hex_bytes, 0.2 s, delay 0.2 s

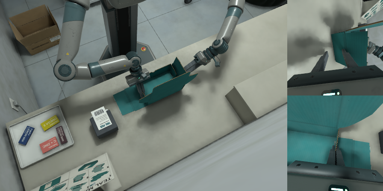R 51 1213 472, 24 86 -44, -89 2 -45, 2. L 297 1178 613, -68 65 -33, -58 -76 -29, 59. Base. Camera 2084, 4 93 36, 100 -5 0

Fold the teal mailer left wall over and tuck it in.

800800800800800800FE37FC8B78A59347ED80D8F1800800800
